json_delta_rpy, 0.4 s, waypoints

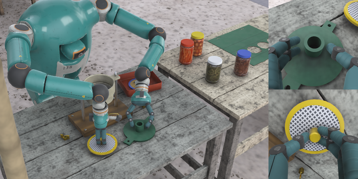R 582 -207 48, 0 0 -100, 72 -70 0, 13, tips 0 -15 146, 12 16 146, -12 15 147. L 615 -16 35, 54 -61 -58, -75 -66 0, 50, tips 0 35 145, 12 -33 147, -12 -33 147. Base. Camera 1465 -918 1110, -57 58 -58, 71 71 1

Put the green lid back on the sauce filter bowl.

{"right": {"position": {"x": -0.1, "y": -0.2, "z": 39.8}, "rotation": {"roll": -0.2, "pitch": -0.3, "yaw": 0.0}, "grip": 0.00, "thumb": {"thumb_x": 0.0, "thumb_y": 6.0, "thumb_z": -2.4}, "index": {"index_x": 0.0, "index_y": -4.3, "index_z": -1.6}, "middle": {"middle_x": 0.0, "middle_y": -5.0, "middle_z": -1.8}}, "left": {"position": {"x": -0.1, "y": -0.2, "z": -0.2}, "rotation": {"roll": 0.0, "pitch": 0.0, "yaw": -0.5}, "thumb": {"thumb_x": 0.0, "thumb_y": 0.1, "thumb_z": -0.1}, "index": {"index_x": 0.0, "index_y": -0.1, "index_z": -0.1}, "middle": {"middle_x": 0.0, "middle_y": -0.1, "middle_z": -0.1}}, "base": {"forward": -0.1, "left": 0.4, "turn_left": 0.0}}
